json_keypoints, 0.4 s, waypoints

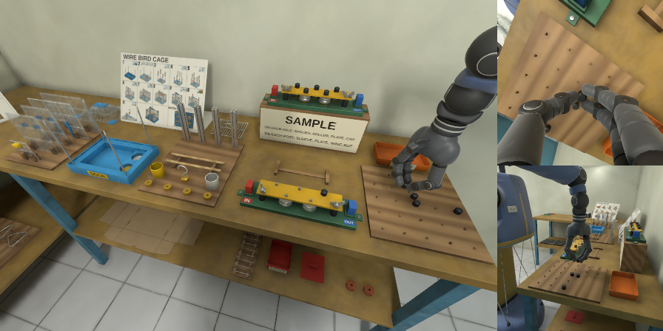R 716 -244 75, 0 1 -100, 82 57 1, 5, tips 0 -15 177, 15 12 178, -15 13 178. Camera 135 23 545, 69 27 -67, 36 -93 -1
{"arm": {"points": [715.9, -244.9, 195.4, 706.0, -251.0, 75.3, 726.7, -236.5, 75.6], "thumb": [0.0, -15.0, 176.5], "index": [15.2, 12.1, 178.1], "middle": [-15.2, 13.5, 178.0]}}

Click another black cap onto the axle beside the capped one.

{"arm": {"points": [669.2, -161.0, 233.4, 661.1, -165.8, 113.3, 677.4, -154.4, 113.4], "thumb": [0.0, -9.0, 174.3], "index": [15.2, 8.2, 176.8], "middle": [-15.2, 9.2, 176.7]}}
